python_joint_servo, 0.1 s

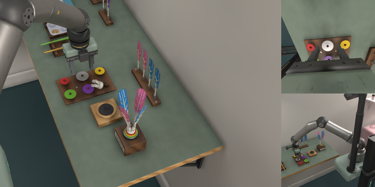R joints -51 56 -5 78 6 46 132, 458 457 875, 0 0 -100, 100 2 0, 59. Torso joints 590. Camera 222 -488 1873, 30 58 -76, 92 -40 5
arm.servo_j([-0.884, 0.976, -0.088, 1.370, 0.105, 0.799, 2.311])
arm.gripper.move(0.059)
torso.move(0.590)

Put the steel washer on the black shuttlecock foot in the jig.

arm.servo_j([-0.882, 0.986, -0.087, 1.381, 0.106, 0.778, 2.307])
